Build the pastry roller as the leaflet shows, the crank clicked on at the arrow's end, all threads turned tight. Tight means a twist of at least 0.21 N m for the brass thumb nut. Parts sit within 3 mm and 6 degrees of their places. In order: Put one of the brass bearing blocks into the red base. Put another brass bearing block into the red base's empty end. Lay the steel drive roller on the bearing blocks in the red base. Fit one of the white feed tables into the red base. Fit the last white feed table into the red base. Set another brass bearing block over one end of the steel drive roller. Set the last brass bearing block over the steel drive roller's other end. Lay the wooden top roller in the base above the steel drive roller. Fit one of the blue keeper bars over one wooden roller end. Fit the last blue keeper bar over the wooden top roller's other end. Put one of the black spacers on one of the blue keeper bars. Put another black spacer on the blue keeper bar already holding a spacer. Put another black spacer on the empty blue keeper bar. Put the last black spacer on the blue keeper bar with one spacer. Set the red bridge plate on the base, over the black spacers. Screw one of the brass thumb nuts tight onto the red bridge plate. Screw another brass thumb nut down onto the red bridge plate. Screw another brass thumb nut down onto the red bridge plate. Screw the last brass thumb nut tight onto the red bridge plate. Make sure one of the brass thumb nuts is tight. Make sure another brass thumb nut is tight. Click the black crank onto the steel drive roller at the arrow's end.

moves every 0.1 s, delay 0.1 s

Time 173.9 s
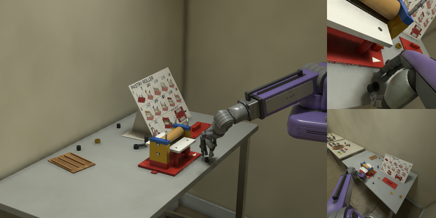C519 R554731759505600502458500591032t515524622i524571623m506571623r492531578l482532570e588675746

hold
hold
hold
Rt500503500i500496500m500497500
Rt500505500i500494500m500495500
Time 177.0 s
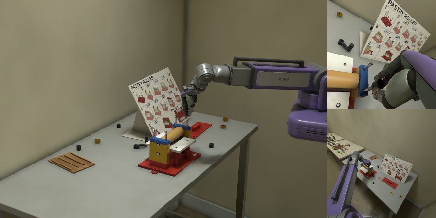C519 R532687776505600502451500587010t515535622i524560622m505560623r492528564l483531556e570639760

R501502500501500502500
R501504499502500503500
R502507500
R502510500
R501516501
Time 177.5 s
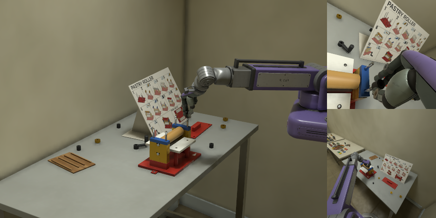C519 R532689775502600505451497587010t515535622i524560622m505560623r492528564l483531556e572641759

R500522501
R501523501
R501518501
R501510501
hold
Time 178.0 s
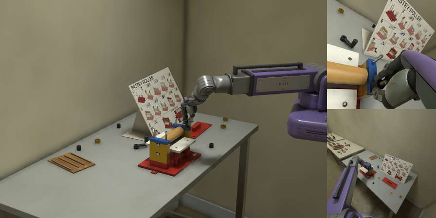C519 R532699775502600505451497587010t515535622i524560622m505560623r492528564l483531556e572650759

hold
Rt501508497i499496499m500495498
Rt500499500i500499500m500499500r500500501
Ri500501500m500501500r500500501
Rr500500499
Rt500500499i500502501m500501500r500500499
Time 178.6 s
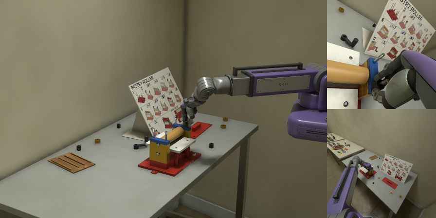C519 R532700775502600504451497587012t515533622i524560622m505560623r492528565l483531556e572650759

Rt500499500m500502500r499500500l500500501
Rt500496500i500506501m500506500r500500501
Rt500492500i500509500m500510499r500500503l500499505
Rt500494500i500507500m501507499r500502506l500500509
Rm501503500r500502507l500499508
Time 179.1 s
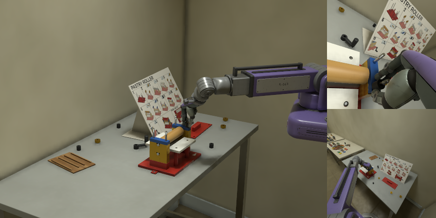C519 R532700775502600504451497587022t515529622i524567623m505566623r492528566l483531558e572650759

Ri500500499r500501505l500501508
Rr500501503
R503493502500501500500r500501503l500502505
R506482504500503500500r499501503l500501502
R511480508500508500500t500498500i500502500m500502500r499501503l500501502
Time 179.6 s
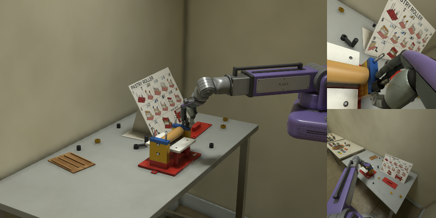C519 R532699776502600504451497587029t515525622i524569623m506570623r492531575l482531568e572650759

R518490513500514500500l500501502
R523503517500518499500r500500501
R525513518499519499500
R526519519499519499500
R527523519500520499500
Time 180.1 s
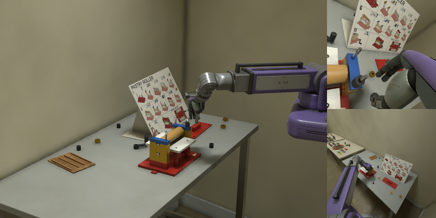C519 R541697782503600503473498596032t514524622i524571623m506571623r491531578l482532570e575647762

R526524519500520499500
R526525519499520500500
R526525519499520500500
R527527519499520499500
R525526518500519499500
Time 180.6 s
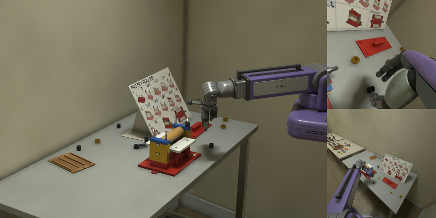C519 R555710791504600500509499600032t514524622i524571623m506571623r491531578l482532570e578658769

R525524518500519499500
R519518514499514500500
R510508508499507500500
hold
R500499500
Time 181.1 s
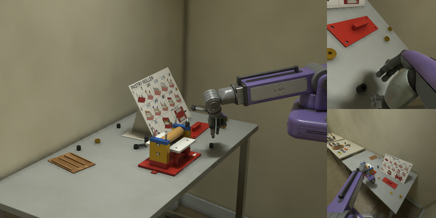C519 R565720798504600498535500594032t514524622i524571623m506571623r491531578l482532570e581666776

hold
hold
hold
R497512503
R494524504
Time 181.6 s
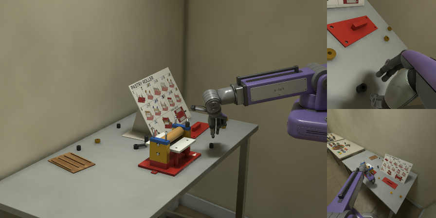C519 R565720798505600498535500594032t514524622i524571623m506571623r491531578l482532570e581666776

R493527504
R496523503
R498518502500500500500
R500515501
R501508501
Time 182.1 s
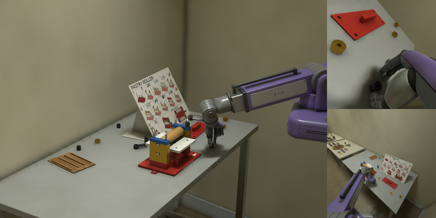C519 R562733799505600498535500594032t514524622i524571623m506571623r491531578l482532570e578675777

hold
R501499501
Rt501504500i500498500m500496500
Rt501505500i500497500m500494500
hold
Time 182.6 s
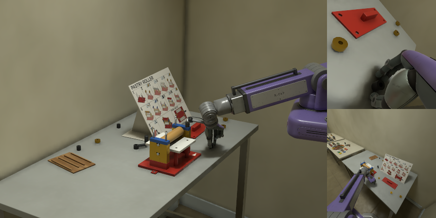C519 R562734799505600498535500594030t515525622i524570623m506570623r491531578l482532570e577677777

Rt500504500i500497500m500494500
Rt500503500i500497500m500494500
Rt500503500i500497500m500494500
Rt500504500i500497500m500494499
Ri500497500m500494500
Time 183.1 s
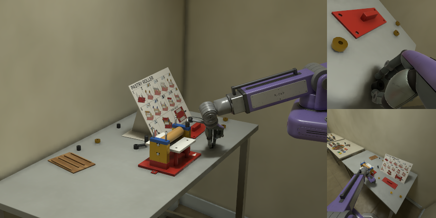C519 R562734799505600498535500594018t515530622i524566623m506561623r491531578l482532570e577677777

Rt500499500i500496500m500499500
hold
Ri500496500
Ri500496499
Ri500495499
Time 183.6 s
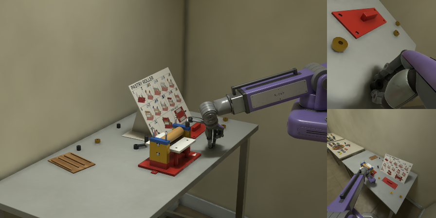C519 R562734799505600498535500594015t515529622i524561623m506559623r491531578l482532570e577677777

Rt500502500i499500500m500498500
Rt501510497i499498499m500495498r500500498l501500499
Rt502516495i498494499m499492497r500499496l501499496
Rt502518493i498490497m499491495l502499496
Rt502516494i498489497m499492496r500499496l502499496
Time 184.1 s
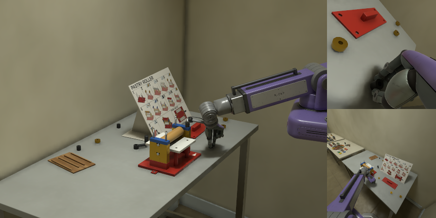C519 R562734799505600498535500594011t515533621i524561623m506556622r491531576l482532568e577677777

R500490500i498488497r500499496l502500496
R498474500500499500500m500497499r500499496l501499496
R493460498500498500500t502512496i498489497m501500500r500499496l501499496
R487453496500497500500t502510497i498490498m500501501r500499496l500499496
R481451493500495500500t502512496i498490497m500499500r500499496
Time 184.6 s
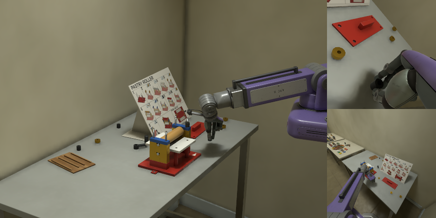C519 R560723798505600498533500594008t514533621i524560622m506553621r492529571l484530562e577670776

R475451492500494500500t502514495i498489497m500498499r500499496l500500497
R470452490500493500500t503515495i498488497m500497499r500499496
R467456488500492500500t503516495i497486496m500496499r500500496l501501498
R464459486500491500500r500500496
R460462486500491501500
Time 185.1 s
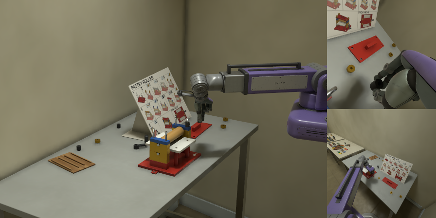C519 R546699793506600499522500598007t514533621i524559622m506553621r492528566l483531557e567651771

R457466485500490501500t504518493r500500497
R454471483500489501500
R457482484500489500500
R463496486500491500500
R476505492500494501500
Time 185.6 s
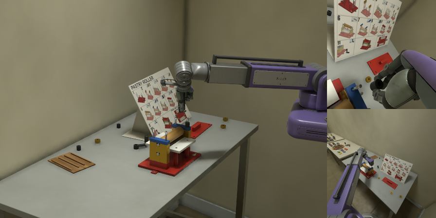C519 R523685785506600500504500600007t514533622i524559622m506552622r492528565l484531556e549638764

R489505497
hold
hold
hold
R504500501499500502500
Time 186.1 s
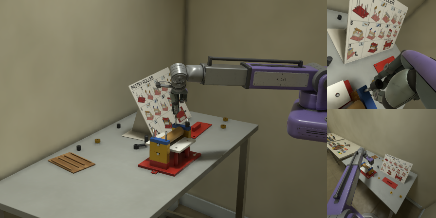C519 R519687783505600500500500600007t514533622i524559622m506552622r492528565l484531556e544639761

R506502502499500504500
R506505502
R503509501500500502500
R501517500t505518493m500498499l500500501
R501523501
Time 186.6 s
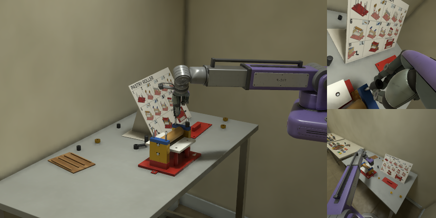C519 R520691784501600500500500600007t514533622i524559622m506552622r492528565l484531556e548641762

R501523501
R501518501
R501510500
hold
hold
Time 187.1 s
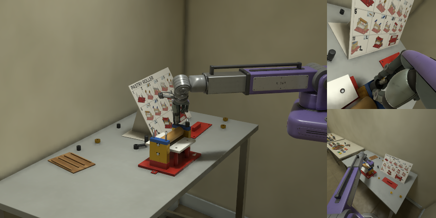C519 R520700784501600500500500600007t514533622i524559622m506552622r492528565l483531556e548649762

hold
Rt503510497i499494498m500499500r500500499
Rt499500500i500499500m500499500r500500501l500500501
Rt500499500i500501500m500501500r500500499l500500499
R501499501r500500499l500500499
Rt500499500i499501500m500502500r500500499l501500500
Rm500502500l500500501
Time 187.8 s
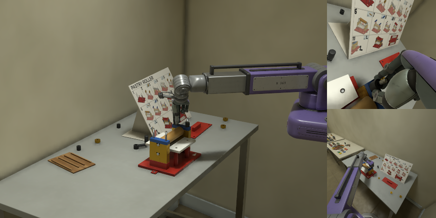C519 R520700784501600500500500600011t514531622i524561623m506553622r492528565l483531556e548649762

Rt500495499i500505500m500506500r500500501
Rt501493500i500509500m500516500r500500503l500499505
Ri500509500m500515501r499502509l500500507
Rt501497501i500505500m500510501l500501511
Rt501500500i500501499r500501505
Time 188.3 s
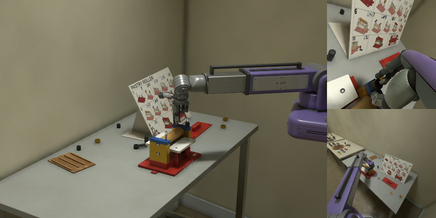C519 R520700784501600500500500600027t514525622i524569624m506567622r492528568l483530560e548649762

Ri500499499r500501503l500501504
Rt500501500r500501503l500501502
Rl500501502
R500491502r500501502l500501502
R498477504500498499500l500501502
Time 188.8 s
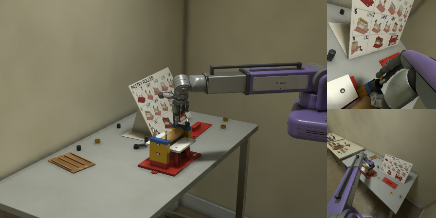C519 R520700784501600500500500600029t515525622i524569623m506570623r492531577l482532568e548649762

R493466507501495498500t500499500i500502500m500501500l500500502
R487465512501492496500
R480473518502489495500
R474484523502486494500l500500501
R471500525503484493500l500500501
